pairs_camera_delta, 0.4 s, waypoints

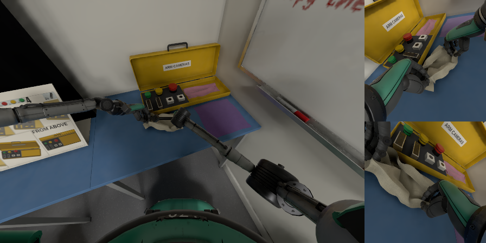R -22 24 669, 0 62 79, -1 -79 62, 4, tips 17 41 120, 21 55 123, 5 65 123, -13 59 121, -28 61 110. L -186 -1 636, 28 70 66, -46 70 -55, 0, tips 17 -46 121, 21 -59 125, 4 -48 126, -13 -47 122, -27 -49 110. Base. Head 0 46. Camera 1313, 0 -62 -79

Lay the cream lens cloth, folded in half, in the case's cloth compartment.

R: position x=+1 y=-3 z=-7 rotation rx=-0.4 ry=+0.0 rz=+0.1 grip=-4 thumb thumb_x=+1 thumb_y=+9 thumb_z=-3 index index_x=+0 index_y=-10 index_z=-3 middle middle_x=+0 middle_y=-6 middle_z=+0 ring ring_x=+0 ring_y=-4 ring_z=+0 little little_x=+0 little_y=-4 little_z=+0 | L: position x=+0 y=+0 z=+0 thumb thumb_x=+1 thumb_y=-12 thumb_z=-5 index index_x=-1 index_y=+11 index_z=-4 middle middle_x=+0 middle_y=+7 middle_z=-4 ring ring_x=+0 ring_y=+0 ring_z=+0 little little_x=+0 little_y=+0 little_z=+0 | base forward=+0 left=+0 turn_left=+0.0 | head pan=+0.2 tilt=-0.4
